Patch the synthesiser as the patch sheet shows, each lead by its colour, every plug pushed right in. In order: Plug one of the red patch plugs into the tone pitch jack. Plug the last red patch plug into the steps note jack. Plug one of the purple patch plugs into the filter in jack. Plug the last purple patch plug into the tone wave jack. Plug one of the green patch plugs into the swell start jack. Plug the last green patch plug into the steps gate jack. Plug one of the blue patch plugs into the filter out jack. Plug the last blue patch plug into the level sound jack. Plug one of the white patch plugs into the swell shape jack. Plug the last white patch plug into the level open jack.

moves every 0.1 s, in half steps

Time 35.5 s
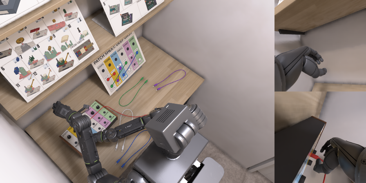C559 R434827365424534555439494421013t514521590i514557592m505536561r491533554l482533548e548789382 L415767386470574561585549482022t513478604i518443605m503443605r490443602l477441592e469788295

R541418470
R542406468l500500501
R538412473
R529430478e501474539
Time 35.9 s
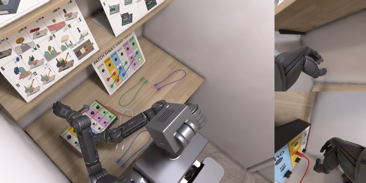C559 R440813360424535555439494421012t514522590i514557592m505536562r491534555l482532549e551785391 L415767386470574561585549482022t513478604i518443605m503443605r490443602l477441592e469788295

R519458486
hold
hold
hold
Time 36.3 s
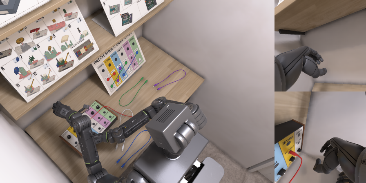C559 R443808358424535555439494421012t514522590i514557592m505536562r491534555l482532550e550783394 L415767386470574561585549482022t513478604i518443605m503443605r490443602l477441592e469788295

hold
B497497500
R503498499 B487489500
B475479499
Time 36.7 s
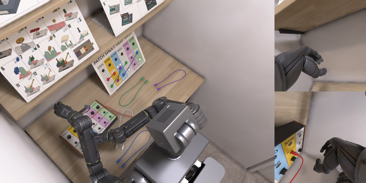C559 R446809358424535555439494421012t514522590i514557592m505536562r491534555l482532550e553783394 L418768386471574561585549482022t513478604i518443605m503443605r490443602l477441592e472788295

B468473499
B469473499
B477479499
B489490499
